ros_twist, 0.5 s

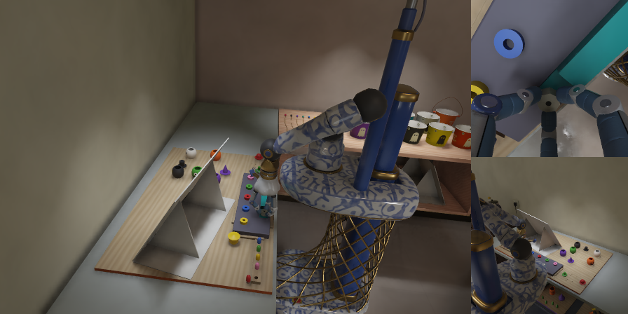R 281 242 57, -1 -1 -100, -98 -19 1, 20, tips 0 -18 146, 15 8 146, -16 9 146. Base. Camera 309 1219 787, 8 -88 -47, -99 -12 6

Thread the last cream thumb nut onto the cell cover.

twist: {linear: {x: 0.001, y: -0.002, z: 0.006}, angular: {x: 0.00, y: 0.00, z: -0.03}}
gripper: {position: 0.022}
thumb: {thumb_x: 0.000, thumb_y: -0.019, thumb_z: 0.007}
index: {index_x: 0.021, index_y: 0.016, index_z: 0.010}
middle: {middle_x: -0.020, middle_y: 0.016, middle_z: 0.010}
cmd_vel: {linear: {x: 0.000, y: 0.000}, angular: {z: 0.000}}
